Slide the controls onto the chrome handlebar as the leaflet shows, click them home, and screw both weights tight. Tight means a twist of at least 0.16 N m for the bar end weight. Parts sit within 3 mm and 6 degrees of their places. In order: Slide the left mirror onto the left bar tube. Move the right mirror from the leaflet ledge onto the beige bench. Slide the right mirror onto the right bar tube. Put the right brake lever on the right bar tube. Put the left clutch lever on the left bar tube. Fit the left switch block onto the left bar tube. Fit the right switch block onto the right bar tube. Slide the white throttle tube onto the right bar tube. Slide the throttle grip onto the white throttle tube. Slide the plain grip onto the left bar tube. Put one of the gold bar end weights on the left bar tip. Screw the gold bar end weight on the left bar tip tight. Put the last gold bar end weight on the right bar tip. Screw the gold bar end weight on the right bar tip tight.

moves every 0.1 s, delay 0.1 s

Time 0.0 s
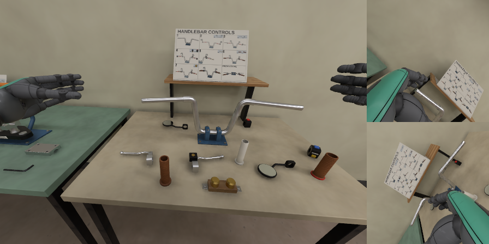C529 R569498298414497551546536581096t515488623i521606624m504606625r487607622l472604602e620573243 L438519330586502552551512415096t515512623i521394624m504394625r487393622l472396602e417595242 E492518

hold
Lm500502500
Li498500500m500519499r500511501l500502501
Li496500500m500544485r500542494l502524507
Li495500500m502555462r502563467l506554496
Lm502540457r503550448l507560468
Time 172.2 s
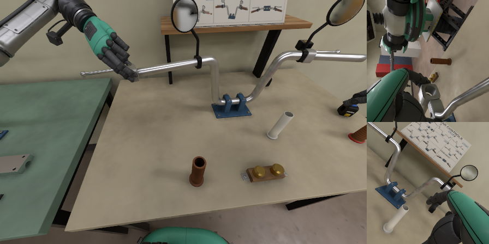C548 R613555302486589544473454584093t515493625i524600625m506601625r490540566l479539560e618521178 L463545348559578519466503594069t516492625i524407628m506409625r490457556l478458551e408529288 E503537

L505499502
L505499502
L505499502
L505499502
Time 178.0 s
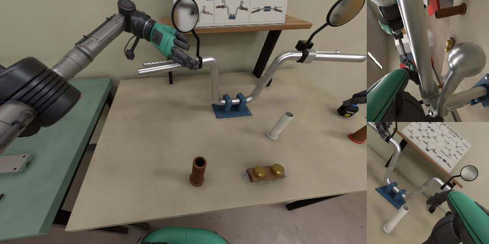C548 R613555302486589544473453584093t515493625i524600625m506601625r490540566l479539560e619521179 L508545366583549529467501594068t520490624i524407627m508408625r490457556l478458551e439532299 E503537

L503499499
L501499498
L499499497
L497499497
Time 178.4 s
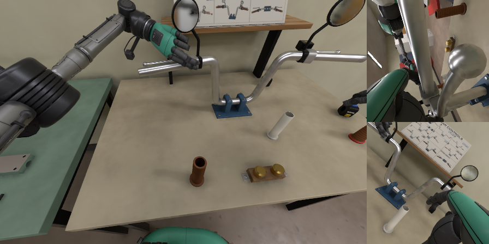C548 R613555302486589544473454584093t515493625i524600625m506601625r490540566l479539560e618521178 L508545365582549529466501594068t519490624i524407627m507408625r490457556l478458551e438532299 E503537

hold
hold
hold
L498499497t500477497i500509501m499514499
Lt501500500i501500500m500501500
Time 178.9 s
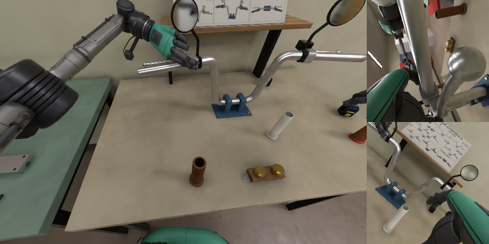C548 R613555302486589544473454584093t515493625i524600625m506601625r490540566l479539560e618521178 L508546365582549529466501594068t519491625i523407627m507408625r490457556l478458551e436532298 E503537

Lt500501500i500499500m500499500
Li500498500m500498500
Lt500500499i499497500m500497500
Lt500501500i500497500m500497500
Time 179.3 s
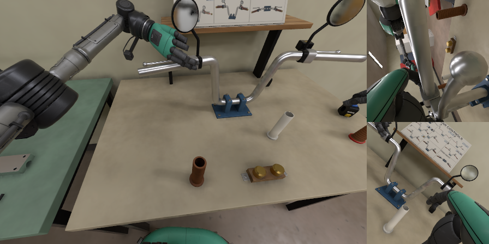C548 R613555302486589544473454584093t515493625i524600625m506601625r490540566l479539560e618521179 L507545365583549528467502594074t519494624i523405627m507406625r490457556l478458551e437532298 E503537

Lt499508500i500494499m500492500r500502504l500502503
Lt497516499i501493498m500491500r500501504l500501503
Lt497511500i500494498m500495500r500502507l501502505
Lt498504500i500495499m499500500l501500503
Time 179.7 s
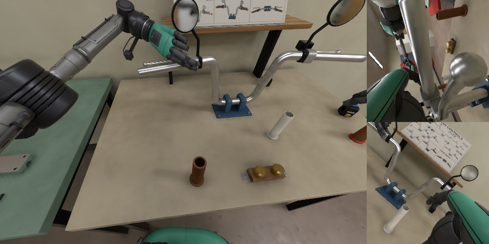C548 R613555302486589544473453584093t515493625i524600625m506601625r490540566l479539560e618521179 L507545364583549528467502594095t516508624i523399626m507397626r490459560l478460554e437532298 E503537

L493497498t499498501m499503500r500500503l500500503
L482491494m500504500r500500502l500500502
L469485487t500498500r500500502
L459482479i500501501m500501500l500500501
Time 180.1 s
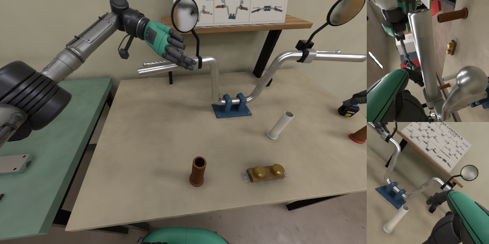C548 R613555302486589544473454584093t515493625i524600625m506601625r490540566l479539560e618521178 L503543363583549528467502594094t515506625i523395624m506401626r490459564l478460557e433533298 E503537

L465483467i500503501r500500502l500500501e448506481
L483487452i500504501e448509476
L500492442498499501500e452511472
L509495439497496501500i501498499l501501501e458510470
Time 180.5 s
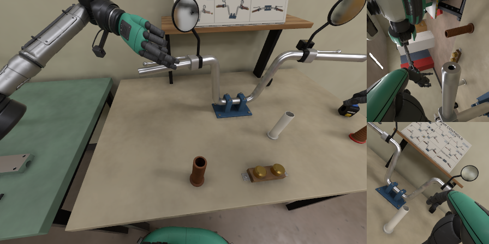C548 R613555302486589544473453584093t515493625i524600625m506601625r490540566l479539560e618521178 L492537345582549529465502594088t516505624i523402627m506401626r490459566l478460558e409537287 E503537

L511498445496493501500e464506471
L511500456495492501500
L508502470496493500500
L505501486
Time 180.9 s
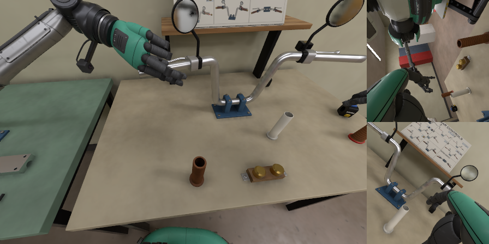C548 R613555302486588544473453584093t515493625i524600625m506601625r490540566l479539560e618521179 L496537328578552535456505590088t516505624i524403627m506401626r490459566l479461559e398538279 E503537

hold
L500500500499501500500
L500500500
hold
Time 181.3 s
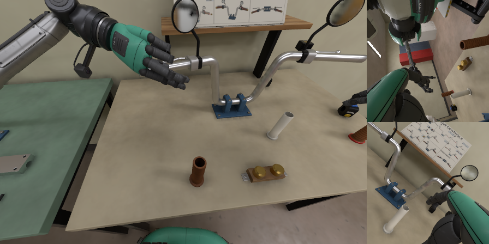C548 R613555302486589544473454584093t515493625i524600625m506601625r490540566l479539560e618521179 L496537326577553535455507589088t516505624i524403627m506401626r490459566l479461559e396539277 E503537

B500499500
B501495500
B502489500
B503482501
B504475501
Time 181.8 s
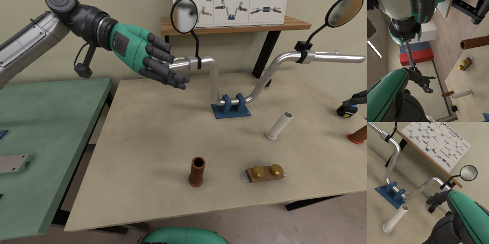C548 R613555302486589544473454584093t515493625i524600625m506601625r490540566l479539560e619521179 L497537326578552535455507589088t516505624i524403627m506401626r490459566l479461559e397539277 E503537

B505468501
B506463501
B507457502
B508452502
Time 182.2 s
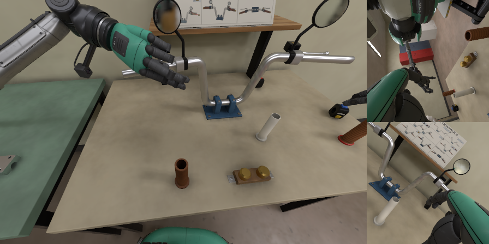C548 R613555302486589544473454584093t515493625i524600625m506601625r490540566l479539560e619521179 L497537326578552535455507589088t516505624i524403627m506401626r490459566l479461559e396539277 E503537

B508447502
B509443502
B510439502
B510435502
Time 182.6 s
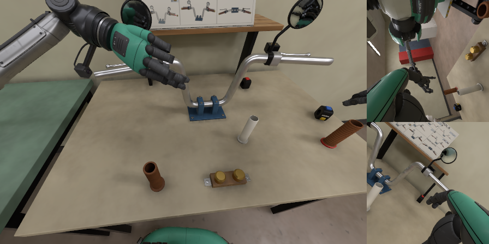C548 R613555302486589544473454584093t515493625i524600625m506601625r490540566l479539560e619521179 L497537326578552535455507589088t516505624i524403627m506401626r490459566l479461559e396539277 E503537

B510433502
B511431503
B512430503
B512428503
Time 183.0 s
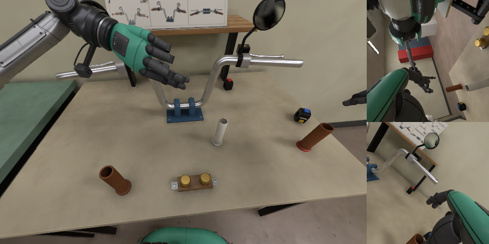C548 R613555302486589544473453584093t515493625i524600625m506601625r490540566l479539560e618521179 L497537326578553535455507589088t516505624i524403627m506401626r490459566l479461559e396539277 E503537

B511429502
B511429502
B511431503
B511432503
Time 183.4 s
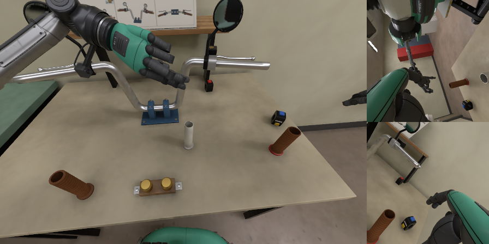C548 R613555302486589544473453584093t515493625i524600625m506601625r490540566l479539560e622521179 L497537326578553535455507589088t516505624i524403627m506401626r490459566l479461559e400539277 E503537

B510435502
B510438502
B509442502
B509445502
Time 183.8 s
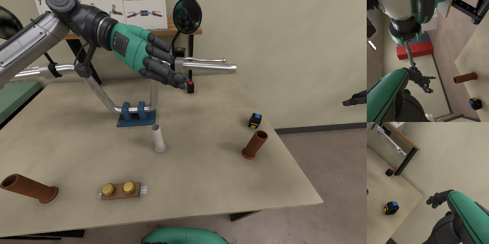C548 R613556302486589544474453584093t515493625i524600625m506601625r490540566l479539560e618521179 L497537326577553535455507589088t516505624i524403627m506401626r490459566l479461559e396539277 E503537

B508450502
B507456502
B506462501
B505467501
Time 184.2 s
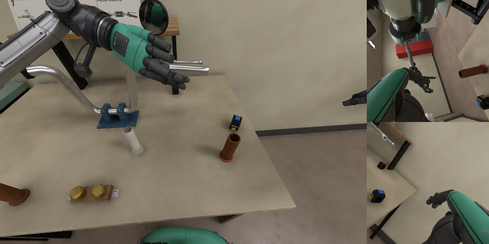C548 R613556302486589544474453584093t515493625i524600625m506601625r490540566l479539560e618521178 L497537326577553535455507589088t516505624i524403627m506401626r490459566l479461559e396539277 E503537

B504473501
B503480501
B503486500
hold
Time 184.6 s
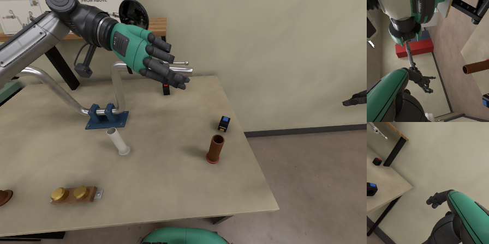C548 R613556302486588544474453584093t515493625i524600625m506601625r490540566l479539560e618521179 L497537326577553535455507589088t516505624i524403627m506401626r490459566l479461559e396539277 E503537

hold
hold
hold
hold
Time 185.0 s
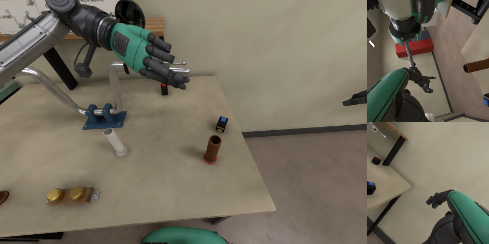C548 R613555302486589544473454584093t515493625i524600625m506601625r490540566l479539560e619521179 L497537326578553535455507589088t516505624i524403627m506401626r490459566l479461559e396539277 E503537

hold
hold
hold
hold
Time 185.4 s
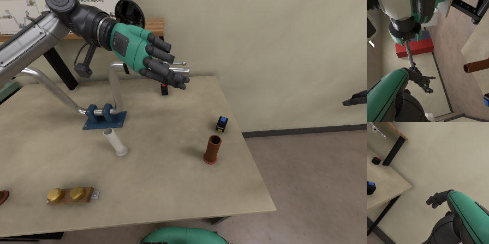C548 R613555302486589544473454584093t515493625i524600625m506601625r490540566l479539560e618521179 L497537326578553535455507589088t516505624i524403627m506401626r490459566l479461559e396539277 E503537

E512496
E537486
E566475
E584468
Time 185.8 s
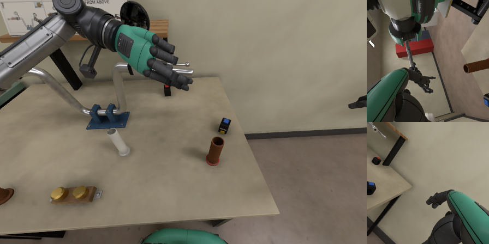C547 R616556297488589545477453585093t515493625i524600625m506601625r490540566l479539560e616522174 L501537326579553532459507591088t516505624i524403627m506401626r490459566l479461559e398539281 E505536

E580470
E556479
hold
hold
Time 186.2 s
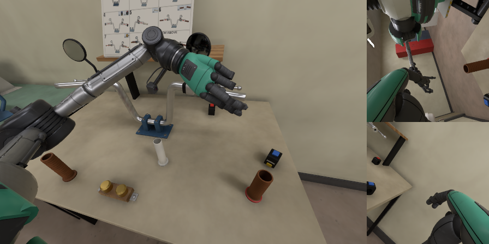C539 R632559257502589546504453588093t515493625i524600625m506601625r490540566l479539560e594525140 L531540320585553506489507599088t516505624i524403627m506401626r490459566l479461559e420542309 E524529

hold
hold
hold
hold
L500502487498495501500
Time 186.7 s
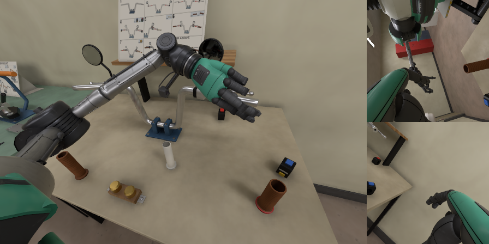C538 R633559252504589546508453588093t515493625i524600625m506601625r490540566l479539560e591525136 L535541319585553502493507600088t516505624i524403627m506401626r490459566l479461559e424543312 E526529

L500505473496489503500
L501509463494483505500
L504513462493479506500
L508518467492476506500
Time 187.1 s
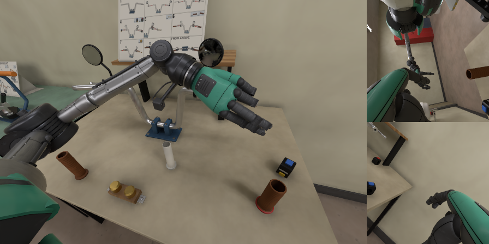C538 R633559252504589546508453588093t515493625i524600625m506601625r490540566l479539560e591525136 L536544308581557514475512596088t516505624i524403627m506401626r490459566l479461559e418542309 E526529

L511520474491475505500e488487494
L514522483491475505500
L517523490491475505500
L520523495491475505500
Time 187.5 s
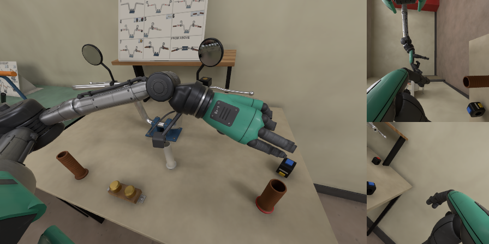C538 R633559252504589546508453588093t515493625i524600625m506601625r490540566l479539560e591525136 L540552300567566532443519580088t516505624i524403627m506401626r490459566l479461559e413538307 E526529

L521523499491475504500
L523522503491475504500
L525521507491475504500
L527519510491474504500
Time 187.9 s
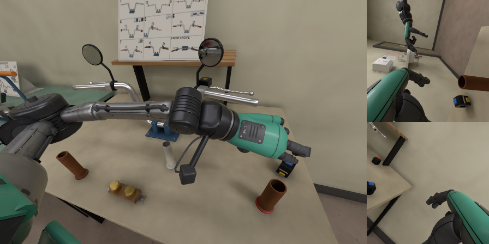C538 R633559252504589546508454588093t515493625i524600625m506601625r490540566l479539560e591525136 L548562300549576543418523553088t516505624i524403627m506401626r490459566l479461559e422537312 E526529

L528517511492474504500
L530514511492474504500
L531512511491474504500
L532509511491474504500
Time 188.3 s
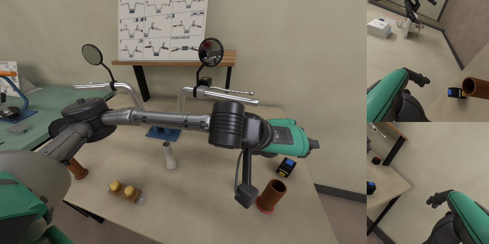C538 R633559252504589546508454588093t515493625i524600625m506601625r490540566l479539560e591525136 L559570304528584547404522518088t516505624i524403627m506401626r490459566l479461559e441543317 E526529

L532506511491475504500
L533503510491475504500
L534502509491475504500
L534503509491475504500
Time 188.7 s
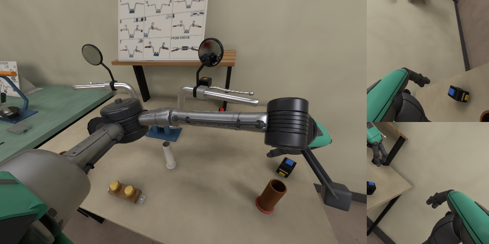C538 R633559252504589546508454588093t515493625i524600625m506601625r490540566l479539560e591525136 L573573308504592539404515477088t516505624i524403627m506401626r490459566l479461559e469545315 E526529

L532506509491475504500e551494483
L528513509491476504500
L523520509492478503500
L516526509494482503500
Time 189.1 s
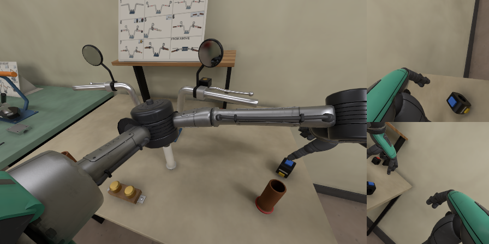C538 R633560252504589546508454588093t515493625i524600625m506601625r490540566l479539560e591525136 L583577311490596527414505449088t516505624i524403627m506401626r490459566l479461559e484544310 E526529

L509526508496487502500e517502490
L504517504498493501500
L501506502
L500500500500499500500
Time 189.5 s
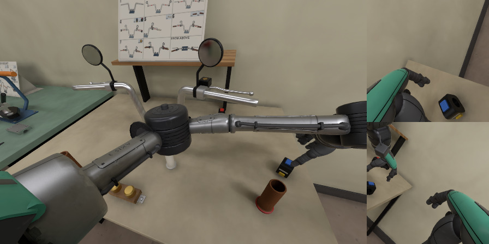C538 R633559252504589546508454588093t515493625i524600625m506601625r490540566l479539560e591525136 L586585313483597520423500436088t516505624i524403627m506401626r490459566l479461559e492545305 E526529

L499500500
hold
L499502500t499497500m500502500
L499513502t499495500i500501499m500504500e498501501
